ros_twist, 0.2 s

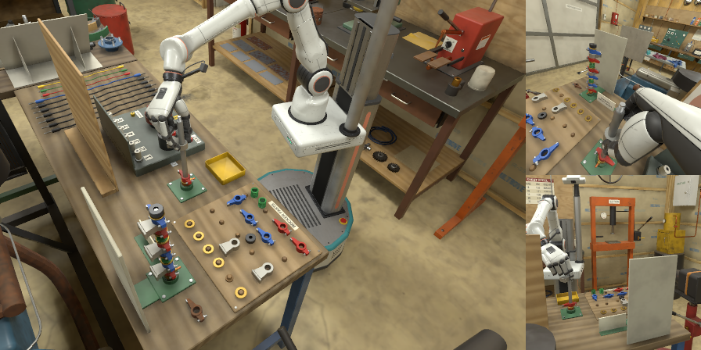R 635 185 215, -23 31 -93, 81 59 0, 15, tips 22 41 176, 22 90 178, 9 64 89, -15 61 79, -31 60 72. Base. Camera 755 1105 983, -30 -64 -71, -93 35 8

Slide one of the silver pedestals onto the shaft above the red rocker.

twist: {linear: {x: 0.001, y: 0.001, z: -0.100}, angular: {x: 0.03, y: 0.00, z: 0.71}}
gripper: {position: 0.000}
thumb: {thumb_x: 0.000, thumb_y: 0.000, thumb_z: 0.000}
index: {index_x: 0.000, index_y: 0.000, index_z: 0.000}
middle: {middle_x: 0.000, middle_y: 0.000, middle_z: 0.000}
ring: {ring_x: 0.000, ring_y: 0.000, ring_z: 0.000}
little: {little_x: 0.000, little_y: 0.000, little_z: 0.000}
cmd_vel: {linear: {x: 0.000, y: 0.000}, angular: {z: 0.00}}
